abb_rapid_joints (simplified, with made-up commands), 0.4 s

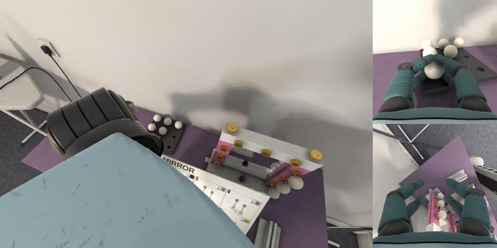R joints 68 57 -64 106 -99 101 50, 463 -260 1058, 0 0 -100, -100 9 0, 39, tips 18 -27 131, 19 28 131, -19 27 131, -19 -27 131. L joints 3 56 -115 69 120 104 86, 174 488 785, 94 31 -15, 32 -95 0, 0, tips 20 4 130, 19 -8 131, -19 -21 131, -19 19 131. Torso joints 791. Base. Head 52 56. Camera 95 56 1479, 34 44 -83, 79 -61 0
T_ROB_R: MoveAbsJ [68.3,57.3,-63.8,106.1,-99.1,100.6,50.5], v10, fine, tool0;
T_ROB_R: g_MoveTo 38.7;
T_ROB_R: Set_thumb [18.2,-27.4,131.2];
T_ROB_R: Set_index [18.6,27.6,130.9];
T_ROB_R: Set_middle [-18.6,27.2,130.9];
T_ROB_R: Set_ring [-18.6,-27.2,130.8];
T_ROB_L: MoveAbsJ [2.7,55.7,-114.6,69.2,120.1,104.5,86.3], v10, fine, tool0;
T_ROB_L: g_MoveTo 0.0;
T_ROB_L: Set_thumb [19.6,3.7,130.1];
T_ROB_L: Set_index [18.6,-7.7,130.8];
T_ROB_L: Set_middle [-18.6,-21.1,130.8];
T_ROB_L: Set_ring [-18.6,19.1,130.7];
Set_torso [791.1];
Set_base [0.0,0.0,0.0];
Set_head [52.1,56.0];

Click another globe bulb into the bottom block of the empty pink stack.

T_ROB_R: MoveAbsJ [68.1,57.4,-63.9,106.1,-99.1,100.5,50.4], v10, fine, tool0;
T_ROB_R: Set_thumb [18.0,-27.5,131.2];
T_ROB_R: Set_index [18.6,27.3,130.9];
T_ROB_R: Set_middle [-18.6,27.5,131.0];
T_ROB_R: Set_ring [-18.6,-27.5,130.9];
T_ROB_L: MoveAbsJ [5.0,68.7,-114.3,86.9,109.3,103.5,74.3], v200, fine, tool0;
T_ROB_L: Set_thumb [18.5,-4.4,126.1];
T_ROB_L: Set_index [18.6,6.3,123.8];
T_ROB_L: Set_middle [-18.6,-7.2,125.8];
T_ROB_L: Set_ring [-18.6,4.1,125.8];
Set_torso [792.2];
Set_head [51.9,56.0];
